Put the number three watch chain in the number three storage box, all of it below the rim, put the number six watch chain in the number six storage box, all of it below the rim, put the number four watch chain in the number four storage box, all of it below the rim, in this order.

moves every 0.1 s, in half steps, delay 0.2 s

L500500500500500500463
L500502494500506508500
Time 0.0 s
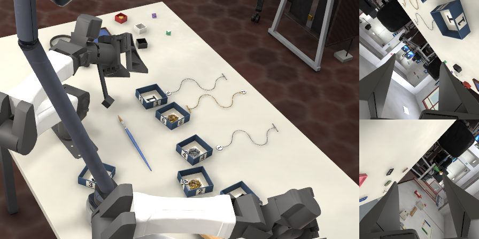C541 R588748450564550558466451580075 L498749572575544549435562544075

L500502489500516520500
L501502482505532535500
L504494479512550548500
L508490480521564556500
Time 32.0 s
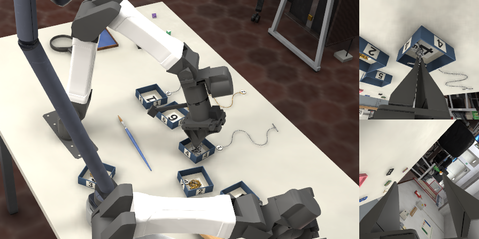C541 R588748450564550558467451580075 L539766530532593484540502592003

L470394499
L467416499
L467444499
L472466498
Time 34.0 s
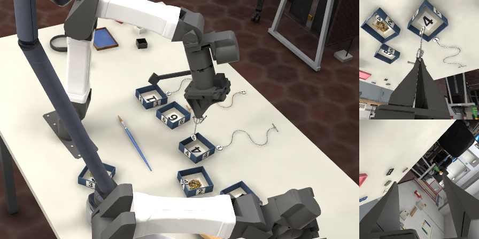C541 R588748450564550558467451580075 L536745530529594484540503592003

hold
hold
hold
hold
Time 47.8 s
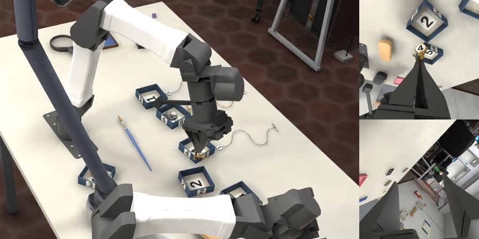C541 R588748450564550558467451580075 L536746501522594475567504575003

hold
hold
hold
hold
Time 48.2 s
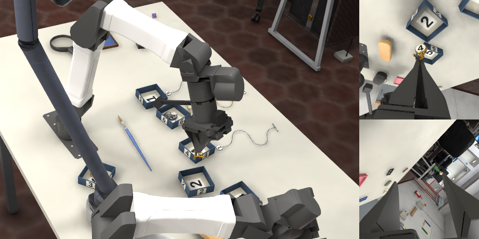C541 R588748450564550558467451580075 L536746501522594475567504575003

hold
L509484511498494493500
L515480528497488489500
L521478556497480486500
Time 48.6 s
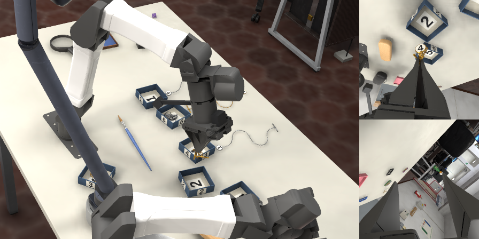C541 R588748450564550558467451580075 L536746501522594475567504575003

L524480587497474483500
L518484617498468487500
L510492631498464490500
L502496627500468494500
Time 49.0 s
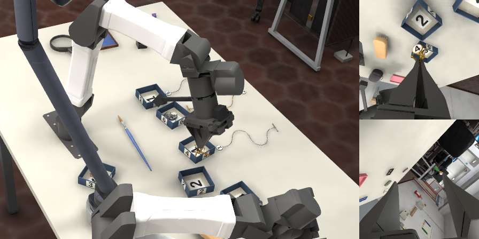C541 R588748450564550558467451580075 L538745508527593476560503580003

L499498613499472496500
L499496585499480496500
L500494558497486494500
L499494533
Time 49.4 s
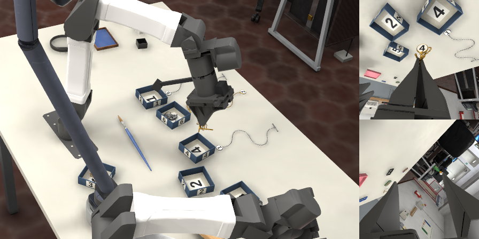C541 R588748450564550558467451580075 L539745527532593483544502590003

L500492514497498494500
hold
hold
hold
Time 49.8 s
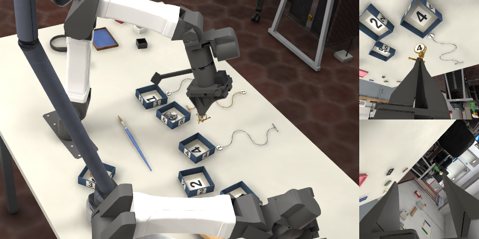C541 R588748450564550558467451580075 L539745533533593484539502592003

hold
hold
hold
hold
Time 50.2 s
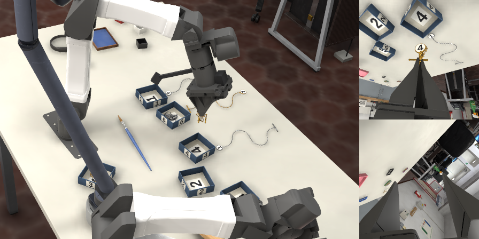C541 R588748450564550558467451580075 L539745533533593484540502592003

hold
hold
hold
hold
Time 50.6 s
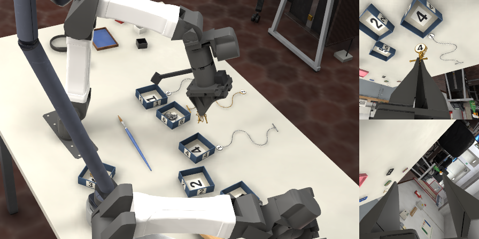C541 R588748450564550558467451580075 L539745533533593484540502592003

hold
hold
hold
hold
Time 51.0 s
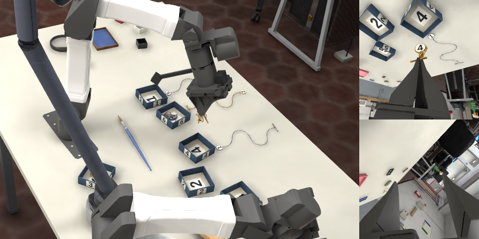C541 R588748450564550558467451580075 L539745533533593484540502592003

hold
hold
hold
hold
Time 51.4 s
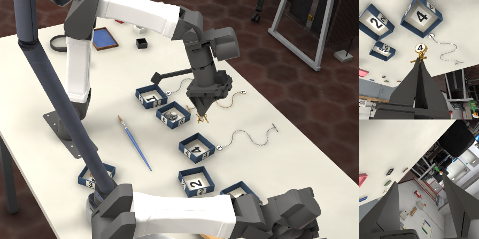C541 R588748450564550558467451580075 L539745533533593484540502592003

L504510496498500493500
L508530491497500492500
L507562487497500494500
L505588486496500499500
